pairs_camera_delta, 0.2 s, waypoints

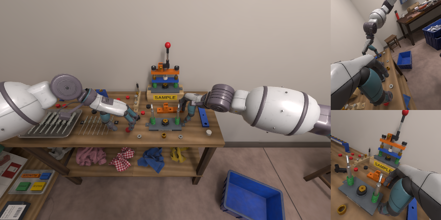R 97 20 731, -29 67 68, -19 -74 65, 60, tips 21 18 153, 34 97 155, 9 98 155. L -186 71 603, 6 68 73, -98 17 -8, 47, tips 21 -24 153, 34 -92 154, 9 -92 154. Base. Head 0 46. Camera 620, 0 -69 -72

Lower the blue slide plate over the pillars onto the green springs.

R: position x=+16 y=-3 z=+6 rotation rx=-0.1 ry=+11.5 rz=+8.3 grip=+1 thumb thumb_x=+0 thumb_y=+0 thumb_z=+0 index index_x=+0 index_y=-1 index_z=+0 middle middle_x=+0 middle_y=+0 middle_z=+0 | L: position x=+0 y=+0 z=+0 grip=+1 thumb thumb_x=+0 thumb_y=+0 thumb_z=+0 | base forward=+0 left=+0 turn_left=+0.0
